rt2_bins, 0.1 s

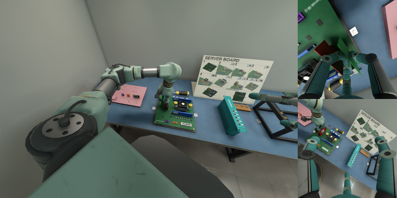R 455 -132 373, 60 54 -60, 60 -79 -11, 142, tips 0 -82 147, 71 41 147, -71 41 147. L 494 247 64, 0 11 -99, -43 90 10, 2, tips 0 12 145, 4 -6 143, -5 -6 143. Base. Head 38 48. Camera 86 47 576, 53 41 -75, 61 -79 0

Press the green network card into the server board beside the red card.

0 128 128 128 128 128 128 0 128 128 128 128 128 128 128 128 128 128 128 128 128 128 128 169 128 128 128 128 128 128 128 128 128 128 128 128 128 128
